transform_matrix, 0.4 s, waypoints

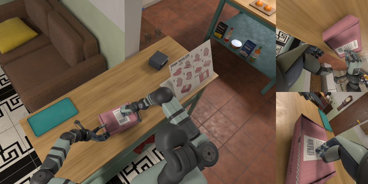R 550 -82 900, 6 8 -100, 64 76 10, 0, tips 12 39 99, 21 40 105, 3 38 104, -11 42 102. L 483 73 980, 14 -99 -8, 33 -3 94, 53, tips 13 -7 104, 18 -72 105, 4 -73 105, -11 -73 102. Base. Camera -9 196 2120, 46 -30 -83, -49 -87 5
right matrix: -0.763 0.643 0.063 0.550 0.646 0.759 0.077 -0.082 0.002 0.100 -0.995 0.900; gripper: 0.000; thumb: 0.012 0.039 0.099; index: 0.021 0.040 0.105; middle: 0.003 0.038 0.104; ring: -0.011 0.042 0.102
left matrix: 0.933 0.332 0.139 0.483 0.158 -0.032 -0.987 0.073 -0.323 0.943 -0.082 0.980; gripper: 0.053; thumb: 0.013 -0.007 0.104; index: 0.018 -0.072 0.105; middle: 0.004 -0.073 0.105; ring: -0.011 -0.073 0.102
base: 0.000 0.000 0.000

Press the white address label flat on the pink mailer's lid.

right matrix: -0.761 0.646 0.060 0.586 0.649 0.757 0.072 -0.082 0.001 0.094 -0.996 0.908; gripper: 0.001; thumb: 0.007 0.036 0.100; index: 0.022 0.042 0.106; middle: 0.003 0.039 0.105
left matrix: 0.928 0.346 0.136 0.485 0.157 -0.032 -0.987 0.072 -0.337 0.938 -0.084 0.979; thumb: 0.013 -0.006 0.104; index: 0.017 -0.072 0.105; middle: 0.004 -0.072 0.105
